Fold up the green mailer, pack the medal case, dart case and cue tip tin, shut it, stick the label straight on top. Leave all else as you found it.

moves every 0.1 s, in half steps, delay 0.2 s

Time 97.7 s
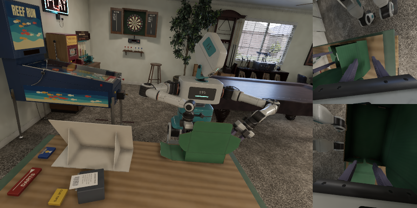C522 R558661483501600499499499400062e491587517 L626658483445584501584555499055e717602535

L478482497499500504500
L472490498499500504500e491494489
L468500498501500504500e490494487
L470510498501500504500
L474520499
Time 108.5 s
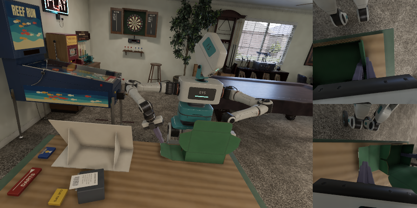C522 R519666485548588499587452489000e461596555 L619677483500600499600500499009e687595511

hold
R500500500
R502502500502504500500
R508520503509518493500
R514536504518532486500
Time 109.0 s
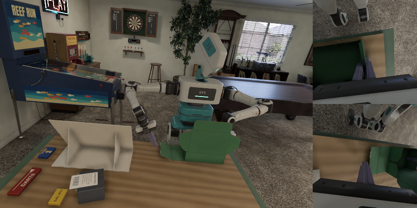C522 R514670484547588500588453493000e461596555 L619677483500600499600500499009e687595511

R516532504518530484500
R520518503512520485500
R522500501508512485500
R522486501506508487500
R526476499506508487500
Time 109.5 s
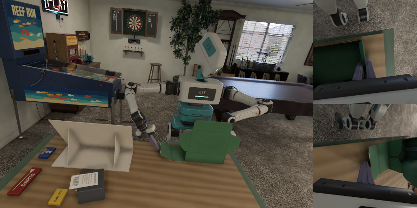C522 R518676485557582500578446469000e461599555 L619677483500600499600500499009e687595511

R530476500506508487500e498496500
R532488500506506487500e501496496
R532502500506506487500e503502492
R530514500504504488500e503506490
R528516500
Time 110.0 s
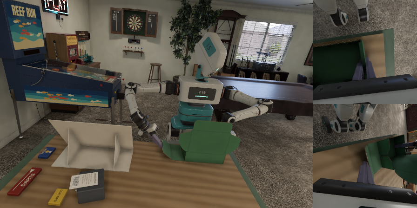C522 R525671485567575499568439460000e461599555 L619677483500600499600500499009e687595511

R524514499
R520508501
R516494500496498497500
R516482498494494497500 L498504502
R518474498492492499500
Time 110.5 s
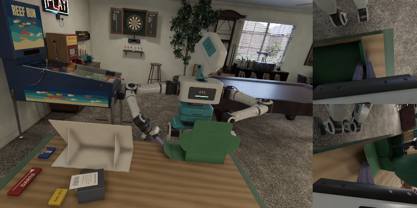C522 R532675485570571499564436458000e462600552 L619677483500600499600500499009e687595511

R525468497490490499500
R529466498490490499500
R533468498490490499500
R531470498488488498500
R531472498488488498500
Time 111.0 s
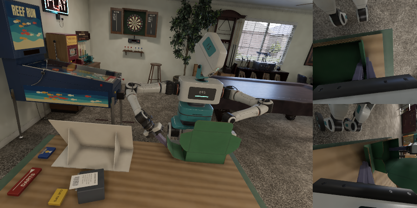C522 R536667485570571499568433469000e462598552 L620677483501600499600499499009e688595511

R533476496488488498500
R531480498488488498500
R520490499490492499500
R508498499496496499500
hold
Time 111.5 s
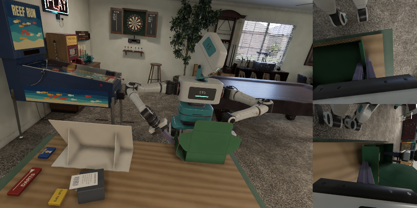C522 R543660485571571499569430483000e463597551 L620677483501600499600499499009e688595511

hold
R492506499490490501540
R486506498480480501540
R496504497484486498540
R510502499494496497540
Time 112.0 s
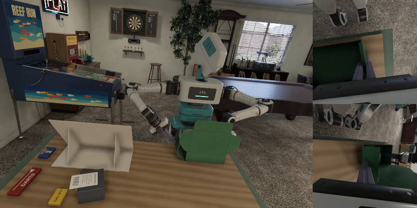C522 R544660484571570499570429489000e463597551 L620677483501600499600499499009e688595511

R520498499499498496540
R528494500501498496534
R534494499501500496500e506492487 Le496502499
R542494500
R547496498498500498500
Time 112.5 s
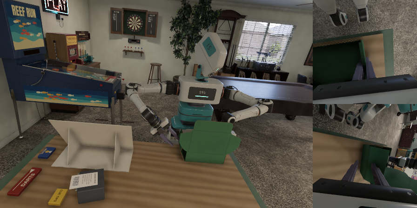C522 R546659484573568499568427499055e463598550 L619677483500600499600500500009e687595511

R551500499500500500500
R547504498500500514500
R538506499500500530500
R530508500501500540500
R522510499501500540500
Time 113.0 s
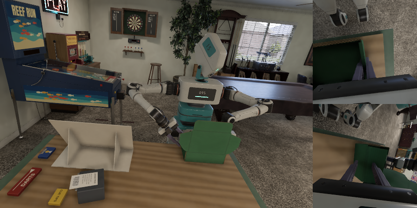C522 R560659484569572499572431499055e468594540 L619677483501600499600499499009e687595511

R510508499501500526500
R502506498
hold
hold
hold
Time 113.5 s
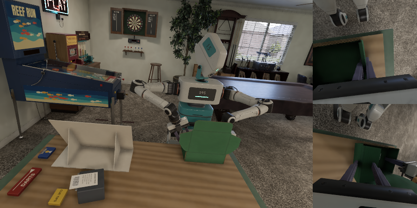C522 R564660484551586499586449499055e474587533 L619677483500600499600500499009e687595511

R498510500502500518485e523472479
R496516501501500536500
R494524501500500544500
R492534501500500546500
R494540499502500543500
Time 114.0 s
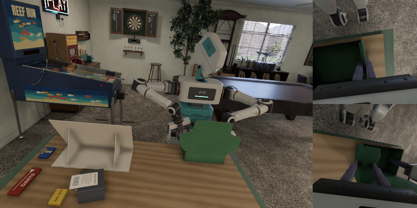C522 R564661484539592500592461499055e479582528 L619677483500600499600500499009e687595511

R498542500501500536500
R498538500500500528500
R500530500500500518500
R500518500501500508500
hold
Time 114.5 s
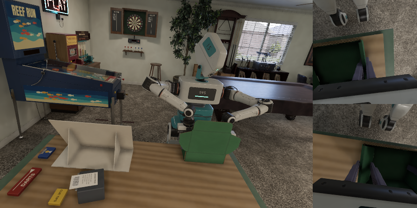C522 R563671484504600500600496499040e498576516 L619677483500600499600500499009e687595511

hold
hold
R498502500500500500490
R494502499500500502490
R488502500500500502490
R484502500
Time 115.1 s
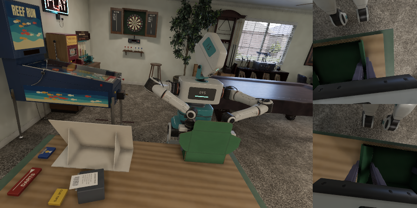C522 R563673484501600500600499499040e500576515 L619677483500600499600500499009e687595511

R484502500500500500490
R488504498500500500469
R494508499
R500510498
R500512498
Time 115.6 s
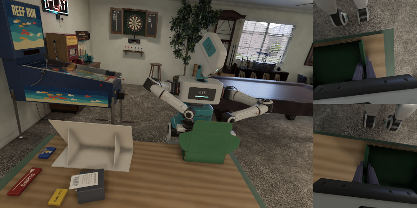C522 R559673484500600500600500499009e498576516 L619677483500600499600500499009e687595511

hold
hold
L500504500502500500519
hold
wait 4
L500488498
